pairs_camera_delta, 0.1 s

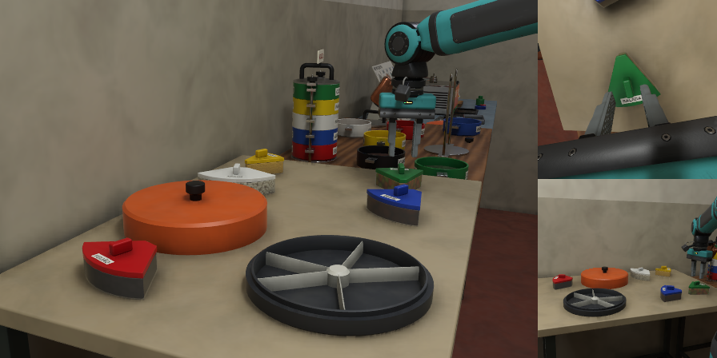R 287 -61 1174, -1 96 27, -99 -4 12, 36. Camera 354, 1 -96 -28

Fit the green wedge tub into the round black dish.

position x=+0 y=+18 z=+5 rotation rx=+0.6 ry=+0.0 rz=+0.1 grip=-8
